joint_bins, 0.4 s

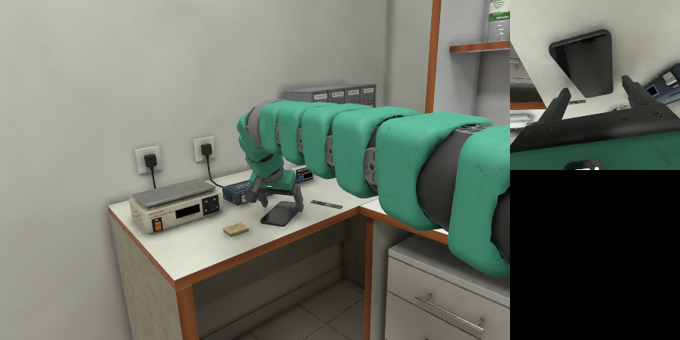R joints -24 29 -4 1 -25 23 54, 828 325 29, 50 -15 -85, 29 96 0, 95. Torso joints 223. Camera -53 229 380, 95 18 -27, 17 -98 -6

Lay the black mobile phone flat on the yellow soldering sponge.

128 127 128 130 126 126 131 212 128
